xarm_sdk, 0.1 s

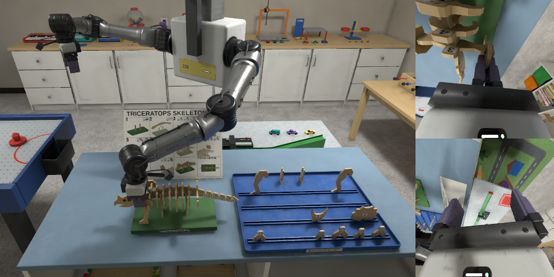R 463 -388 420, 0 0 -100, -40 -91 0, 94. L 687 200 133, 0 0 -100, 79 62 0, 6. Base. Camera 1126 765 813, -70 -47 -53, -56 83 0
right.set_servo_cartesian([462.7, -388.2, 419.9, -179.8, -0.1, -23.9])
right.set_gripper_position(850)
left.set_servo_cartesian([686.5, 199.6, 133.3, -179.9, 0.0, 128.0])
left.set_gripper_position(50)
base.move(0.0, 0.0, 0.0)

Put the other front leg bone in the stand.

right.set_servo_cartesian([462.8, -388.0, 419.7, -179.8, -0.1, -23.9])
left.set_servo_cartesian([686.5, 199.4, 127.3, -179.9, 0.0, 128.1])
left.set_gripper_position(0)
base.move(0.1, -0.1, 0.0)
